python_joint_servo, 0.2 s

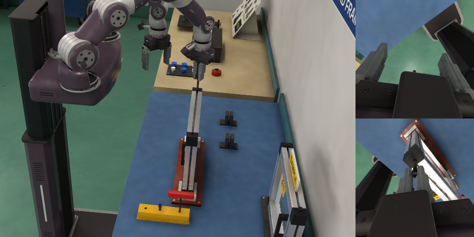R joints -37 46 6 81 0 46 -22, 447 104 354, 0 1 -100, 86 -51 0, 11. L joints -5 1 29 135 6 16 -48, 274 164 363, -1 -3 -100, -74 -67 3, 94. Torso joints 897. Base. Camera 424 -1462 1191, -2 83 -55, 100 7 6
right.servo_j([-0.646, 0.809, 0.108, 1.410, 0.007, 0.809, -0.389])
right.gripper.move(0.011)
left.servo_j([-0.093, 0.022, 0.500, 2.358, 0.099, 0.274, -0.833])
left.gripper.move(0.094)
torso.move(0.897)
base.move(0.000, 0.000, 0.000)

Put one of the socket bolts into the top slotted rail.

right.servo_j([-0.645, 0.819, 0.113, 1.406, 0.007, 0.797, -0.390])
right.gripper.move(0.000)
